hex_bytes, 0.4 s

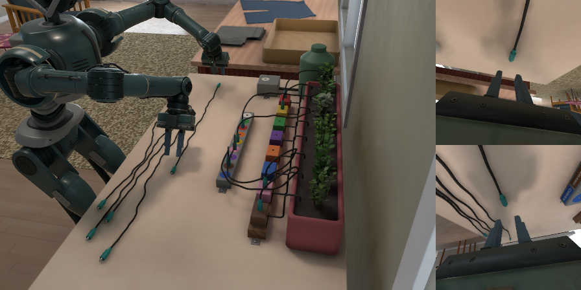R -162 705 1054, -13 83 -54, 97 -1 -25, 28. L -17 706 1691, 12 84 53, -97 -1 24, 28. Base. Camera 780, -2 54 84, 100 3 0

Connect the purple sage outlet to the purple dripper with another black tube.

8F77D19447AB802783BF98EC80C94A7F18007E8BFA800800800
